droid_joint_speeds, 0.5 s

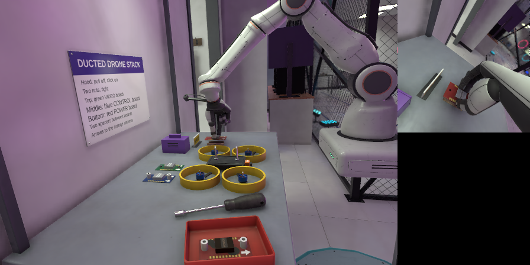R joints 7 34 99 -67 64 99, 633 -209 916, 0 -3 -100, -1 -100 3, 28, tips 21 42 177, 34 91 178, 9 92 178, -14 58 82, -30 59 74. Torso joints 562. Base. Camera 383 887 1215, 28 -93 -25, -96 -27 -8

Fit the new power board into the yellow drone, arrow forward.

[-0.14, -0.32, 0.10, 0.06, 0.28, -0.20, 0.90, 0.000, 0.000, 0.000, 0.000, 0.000, 0.000, 0.000, 0.000, 0.000, 0.000, 0.006, -0.002, 0.000, 0.001, -0.002, 0.000, 0.000, 0.000, 0.000]
